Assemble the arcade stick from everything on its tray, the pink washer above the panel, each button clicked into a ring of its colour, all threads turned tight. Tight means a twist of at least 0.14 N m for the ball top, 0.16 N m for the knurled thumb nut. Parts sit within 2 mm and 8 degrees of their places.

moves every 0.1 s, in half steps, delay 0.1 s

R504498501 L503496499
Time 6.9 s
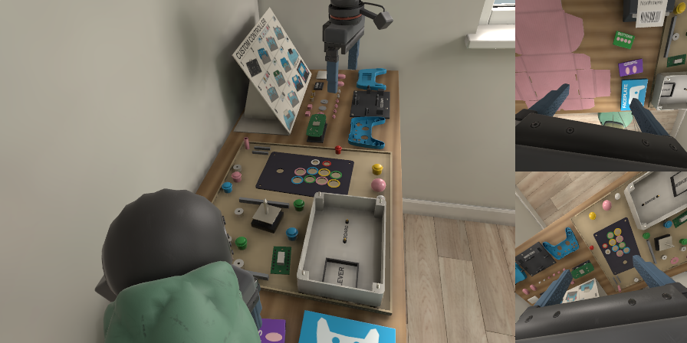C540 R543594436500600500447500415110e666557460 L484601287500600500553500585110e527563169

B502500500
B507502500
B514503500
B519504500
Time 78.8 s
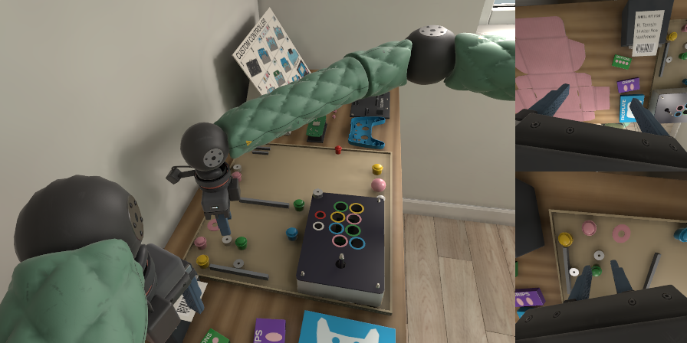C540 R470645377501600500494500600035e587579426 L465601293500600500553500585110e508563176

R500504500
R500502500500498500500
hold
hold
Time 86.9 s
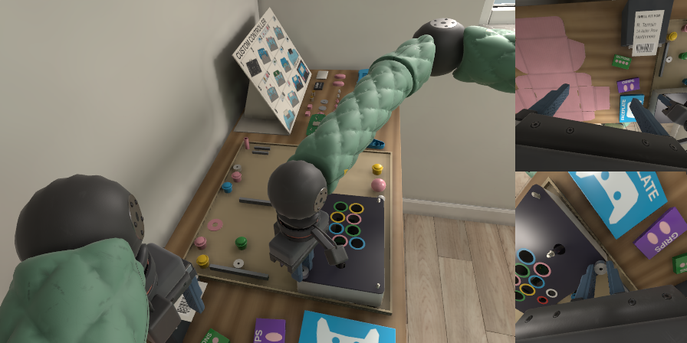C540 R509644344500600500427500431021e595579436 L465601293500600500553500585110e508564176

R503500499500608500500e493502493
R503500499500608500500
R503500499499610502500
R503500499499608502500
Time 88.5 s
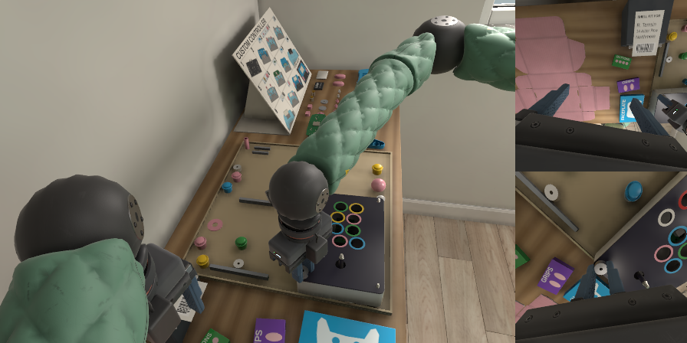C540 R509644344500600500580500560021e595578436 L465601293500600500553500585110e508564176

R500500500500608500500
R500500500500608500500e493500493
R502500501500578500500
R502500501500536500500
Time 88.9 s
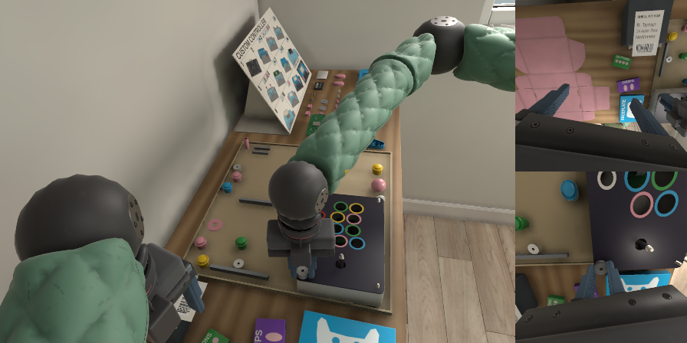C540 R509644344500600500598500483020e595578436 L465601293500600500553500585110e508564176

hold
hold
R503500499502480501510
R502498501502454501500
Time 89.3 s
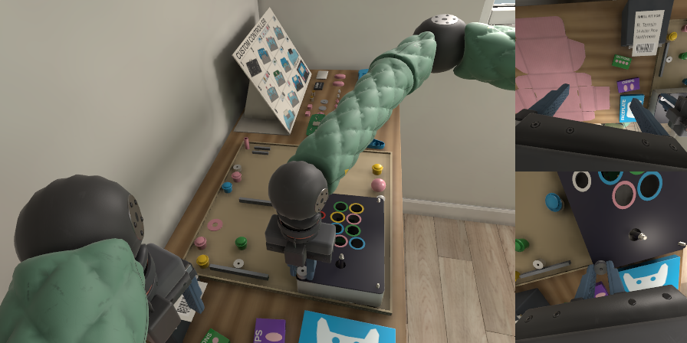C540 R509644344500600500595500467020e595577436 L465601293500600500553500585110e508564176

R502498501500424500500
R502498501500402500500
R504496501500394500500
R504496501500394500500
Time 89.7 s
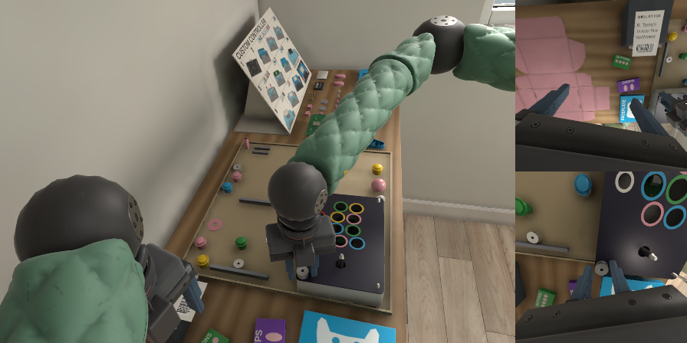C540 R509644344500600500598500520030e595578436 L465601293500600500553500585110e508564176

R503496502500394500500
R502496501500394500500
R502496501499392502500e493502493
R503498499499392502500
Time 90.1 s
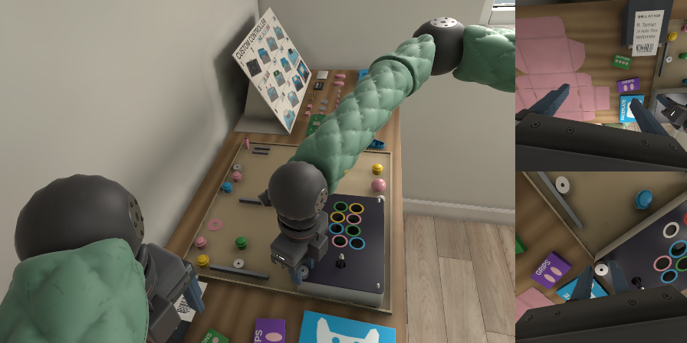C540 R509644344500600500553500585030e595579436 L465601293500600500553500585110e508564176

R504496501500394500500
R504496501500394500500
R502498501500394500500
R502498501500392500500
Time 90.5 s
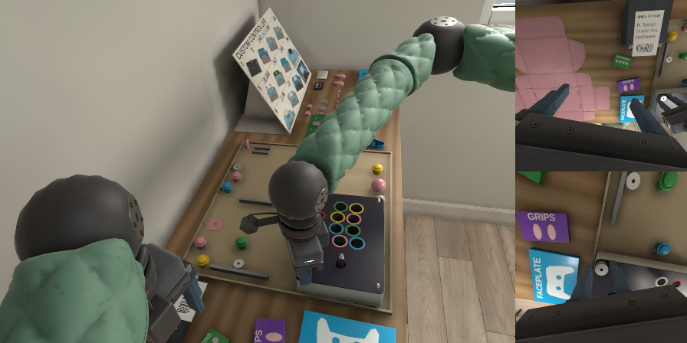C540 R509644344500600500475500597030e596579436 L465601293500600500553500585110e508564176

R503498499500392500500
R503496499500392500500
R502496501499394502500e493504493
R502496501499392502500
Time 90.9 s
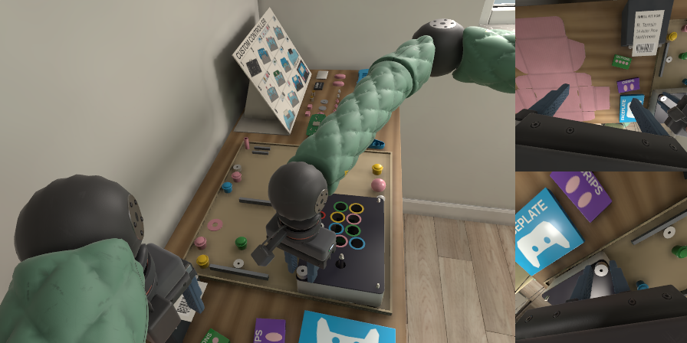C540 R509644344500600500412500548030e595580436 L465601293500600500553500585110e508564176

R504498501500392500500
R504498501500392500500
R502496501500394500500
R502496501500394500500
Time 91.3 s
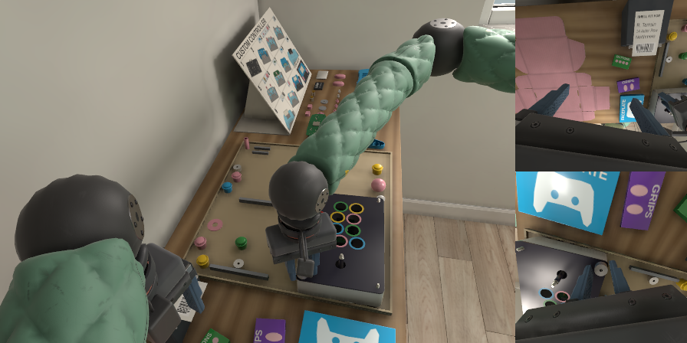C540 R509644344500600500405500468030e596580436 L465601293500600500553500585110e508564176

R503498499500394500500
R503498499500394500500e493504493
R503496499500394500500
R502496501500396500500
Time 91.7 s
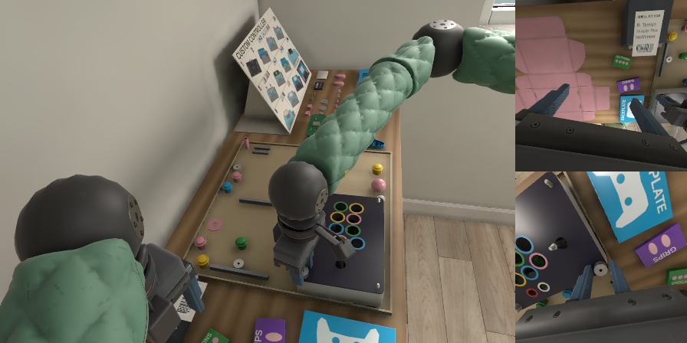C540 R509644344500600500459500409030e596580436 L465601293500600500553500585110e508564176

R503498502500394500500
R504496501500394500500
R503496499500420500500
R503496499499464502500
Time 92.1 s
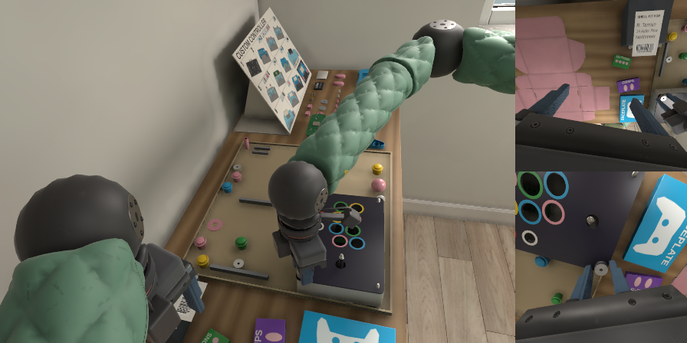C540 R509644344500600500537500407030e596580436 L465601293500600500553500585110e508564176

hold
hold
R502498501500504500469
R502498501500522500500
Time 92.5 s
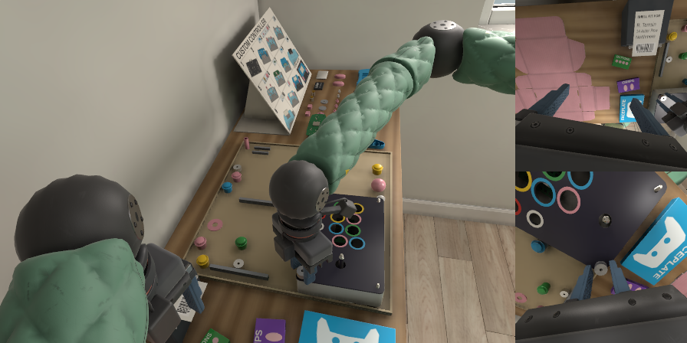C540 R509644344500600500552500414030e596581436 L465601293500600500553500585110e508564176

R503498499500546500500e493502493
R503498499500574500500
R503498499500596500500
R503498499500606500500
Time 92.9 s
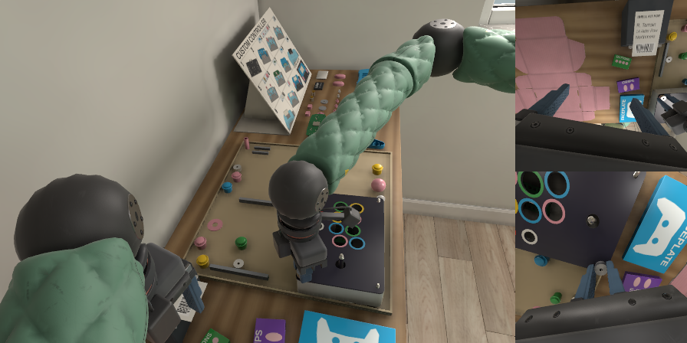C540 R509644344500600500521500402021e596580436 L465601293500600500553500585110e508563176

R503498499500604500500
R503498499500606500500e493504493
R503498499500608500500
R503498499500606500500
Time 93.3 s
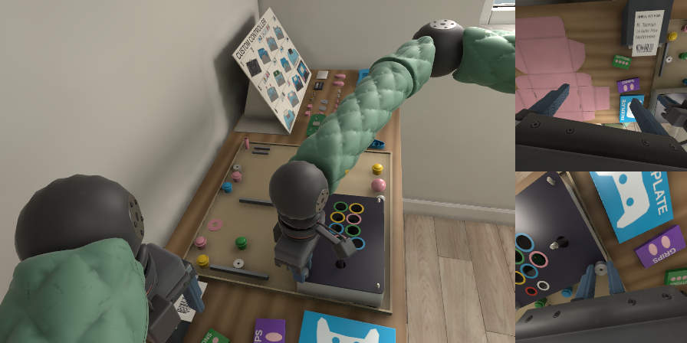C540 R509644344500600500443500418020e596580436 L465601293500600500553500585110e508563176

R503498499500608500500
R503498499500606500500e493502493
R503498499500606500500
R501498498500608500500
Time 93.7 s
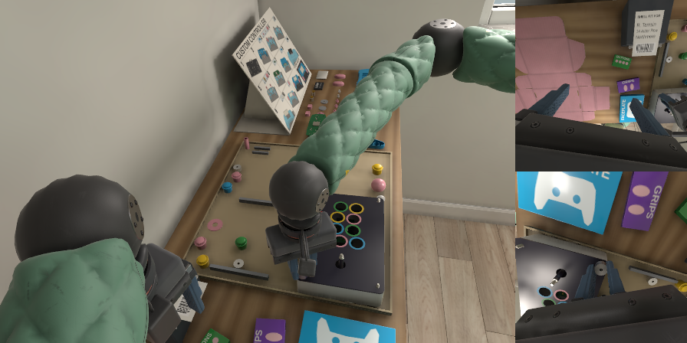C540 R509644344500600500401500484020e596579436 L465601293500600500553500585110e508563176

R501498498499606502500
R501498498499606502500
R501498498499606502500
R501498498499606502500e493504493
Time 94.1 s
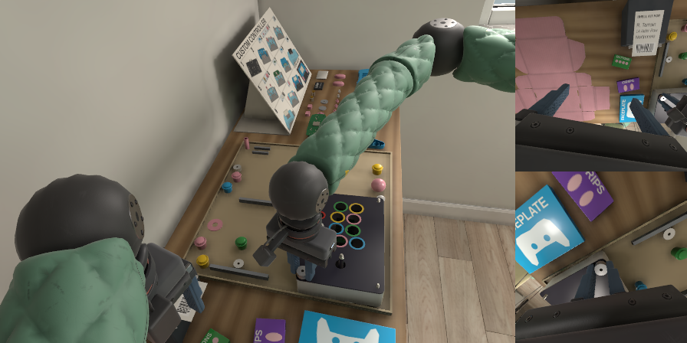C540 R509644344500600500422500562020e596579436 L465601293500600500553500585110e508563176

R501498498499608502500
R501498498499608502500
R500498500499606502500
R500498500499608502500e493506493
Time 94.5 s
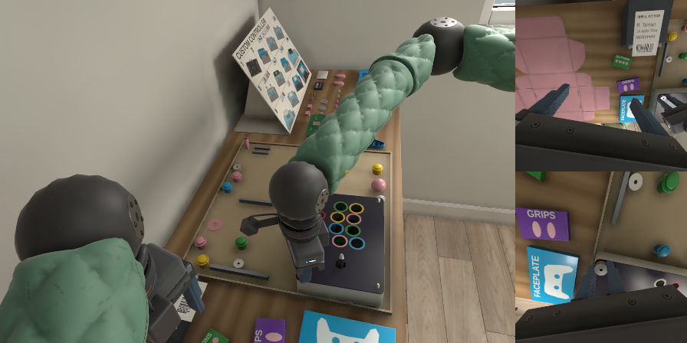C540 R509644344500600500491500600020e595579436 L465601293500600500553500585110e508563176

R500498500499606502500
R500498500499606502500
R500498500499608502500
R502498501499608502500e493504493
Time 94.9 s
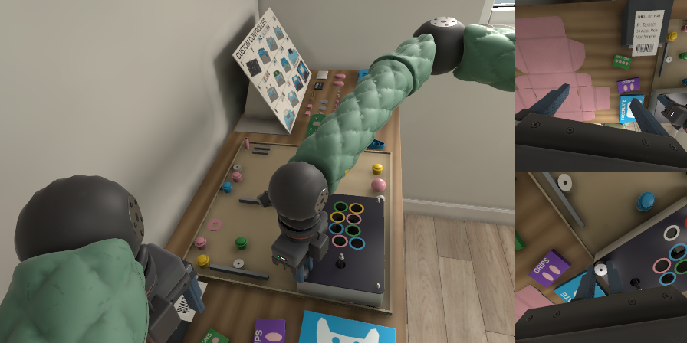C540 R509644344500600500566500575020e595579436 L465601293500600500553500585110e508563176

R502498501500608500500
R502498501500606500500
R502498501502606501500
R502498501502578501500
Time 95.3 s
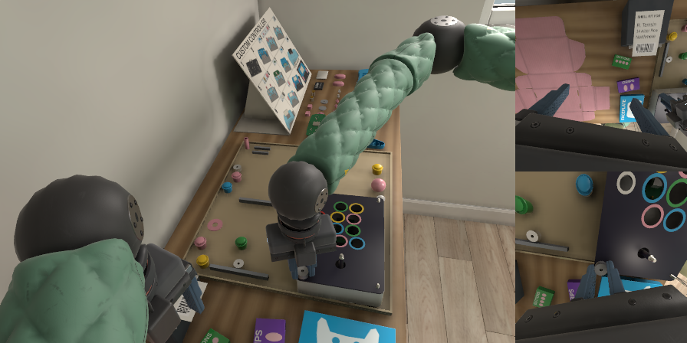C540 R509644344500600500600500502020e596578436 L465601293500600500552500585110e508563176

R502498501500534500500
hold
hold
R502498501499478502510
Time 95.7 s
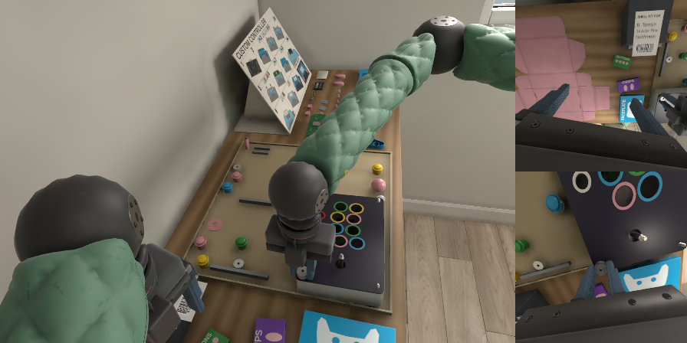C540 R509644344500600500594500467020e595578436 L465601293500600500553500585110e508563176

R502498501499454502500
R502498501500426500500
R503496499500404500500
R504496498500394500500e493502493
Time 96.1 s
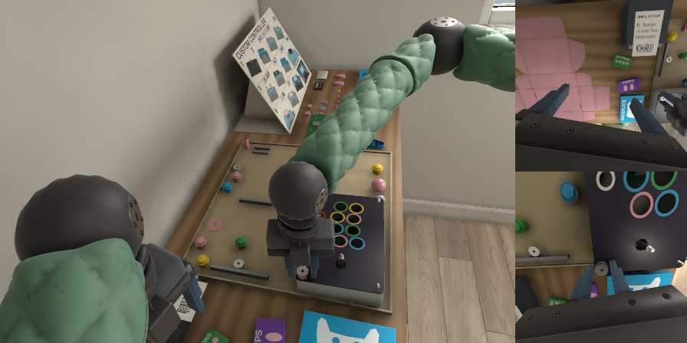C540 R509644344500600500600500499030e596579436 L465601293500600500553500585110e508563176

R503496499500394500500
R503496499500392500500
R503496499499394502500
R502498501499392502500
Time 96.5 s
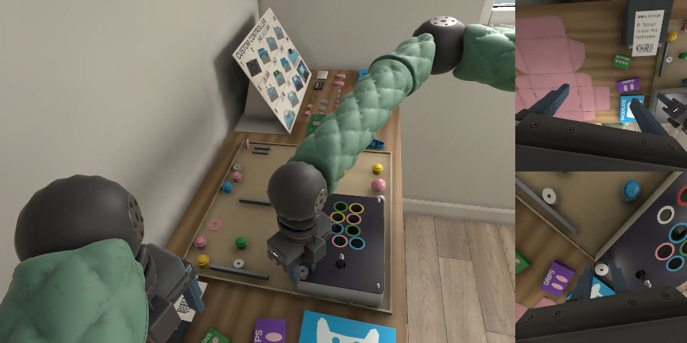C540 R509644344501600500570500572030e595578436 L465601293500600500553500585110e508563176

R503498502500392500500
R504498501500392500500
R503496499500394500500e493502493
R502496501500394500500
